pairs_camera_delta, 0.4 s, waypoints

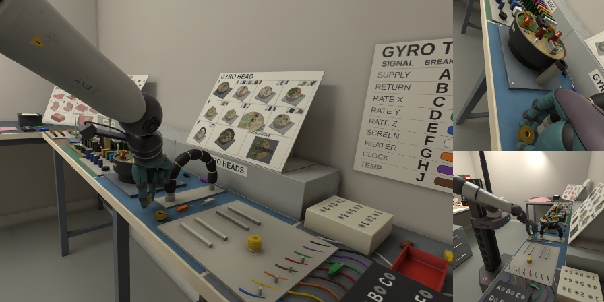R -189 112 589, -7 98 21, -8 -22 97, 17, tips 14 30 124, 24 62 125, 6 62 125, -10 43 56, -22 42 51. Base. Camera 1081, 7 -97 -21

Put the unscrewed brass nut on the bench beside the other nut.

position x=-1 y=+15 z=+4 rotation rx=+0.0 ry=+0.1 rz=-0.2 grip=-1 thumb thumb_x=+0 thumb_y=-1 thumb_z=+0 index index_x=+0 index_y=+1 index_z=+0 middle middle_x=+0 middle_y=+1 middle_z=+0 ring ring_x=+0 ring_y=+0 ring_z=+0 little little_x=+0 little_y=+0 little_z=+0
